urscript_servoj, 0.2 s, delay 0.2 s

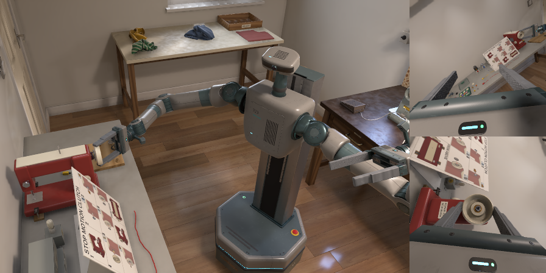R joints 39 62 -38 106 1 -18 -18, 781 -394 204, 97 25 5, -3 -8 100, 90. L joints 36 80 28 103 -66 77 -32, 488 508 513, 81 -55 -22, -59 -70 -40, 128. Torso joints 583. Base. Camera 1283 722 1149, -58 -56 -59, -71 71 3
servoj([0.6887, 1.0818, -0.6682, 1.8452, 0.0146, -0.3215, -0.3165]) # right
rq_move(76) # right
servoj([0.6254, 1.3946, 0.4820, 1.7912, -1.1596, 1.3496, -0.5543]) # left
rq_move(0) # left
set_torso([0.583])
set_base([0.000, 0.000, 0.0000])

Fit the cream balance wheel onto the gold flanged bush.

servoj([0.6955, 1.0808, -0.6746, 1.8384, 0.0182, -0.3184, -0.3190]) # right
rq_move(40) # right
set_base([0.000, 0.000, -0.0004])
